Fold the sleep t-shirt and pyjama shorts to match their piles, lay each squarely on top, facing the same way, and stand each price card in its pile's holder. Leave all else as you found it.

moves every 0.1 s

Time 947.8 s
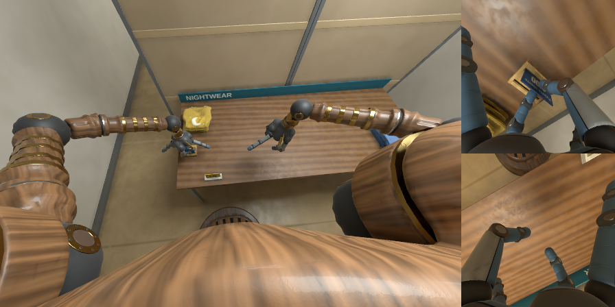C563 R556685363482598506460487591050t500465679i646500658m500535679r354500658e654586306 L426724371500600500509500400010t500514679i646500658m500485679r354500658e363592315

Lt500495500m500506500
Lt500495500m500506500
Lt500495500m500506500
Lt500498499m500504498
Lt500495496i497500503m500508494r502500502
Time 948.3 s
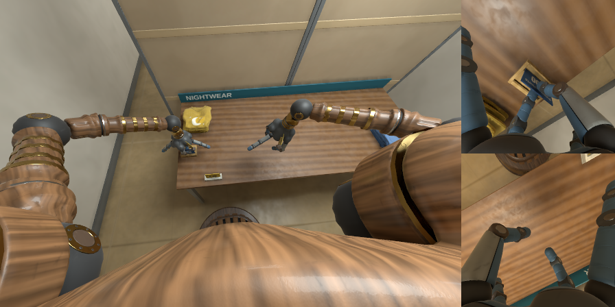C563 R556685363482598506460487591050t500465679i646500658m500535679r354500658e654586306 L426724371500600500509500400000t500509680i646500658m500490680r354500658e363592315

Lt500492494i492500506m500512491r507500506
Lr510500508
Li492500506r509500507
Li492500506r508500506
Li492500505r508500506
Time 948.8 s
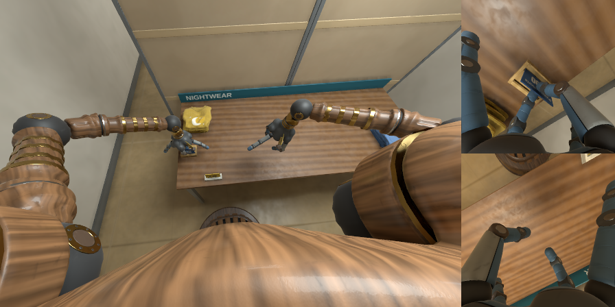C563 R556685363482598506460487591050t500465679i646500658m500535679r354500658e654586306 L426724371500600500509500400000t500509678i636500666m500491678r365500666e363592315

Li492500505r508500505
Li492500505r508500505
Li492500505
Li491500505m500511494r506500503
L500498499i491500504
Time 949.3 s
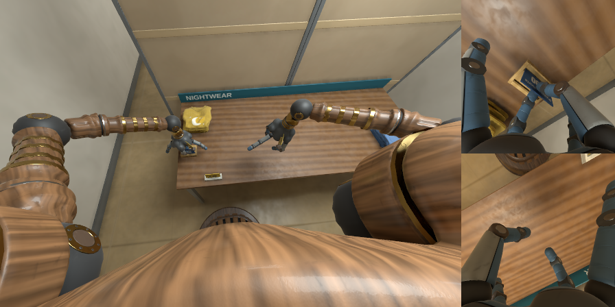C563 R556685363482598506460487591050t500465679i646500658m500535679r354500658e654585306 L426724371500600500509500400000t500509678i623500674m500491678r375500673e363592315

L500497499i493500503r505500502
L499495499r505500502
L499492498r505500502
L499491498
L499490499
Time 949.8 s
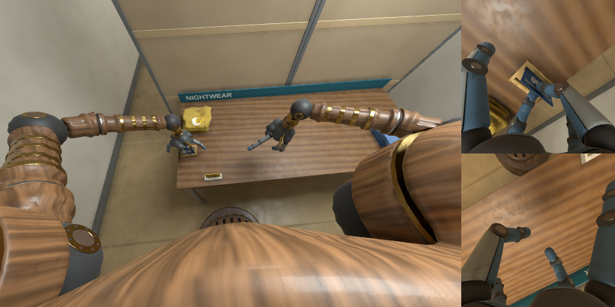C563 R556685363482598506460487591050t500465679i646500658m500535679r354500658e654586306 L426721371500600500509500400000t500509678i616500676m500491678r383500676e362591315

L500489499
L500489499
L500488499
L499488499
L499491499
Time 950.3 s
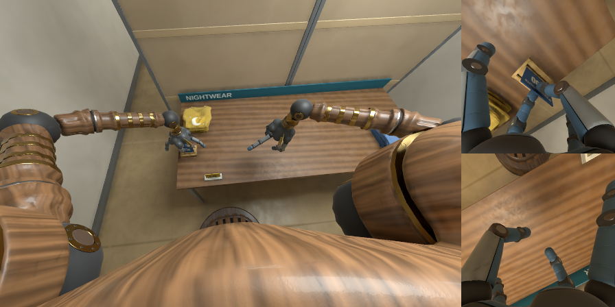C563 R556685363482598506460487591050t500465679i646500658m500535679r354500658e654586306 L426715371500600500509500400000t500509678i616500676m500491678r383500676e360587314

Le502497503
L500499499
hold
hold
L501493497
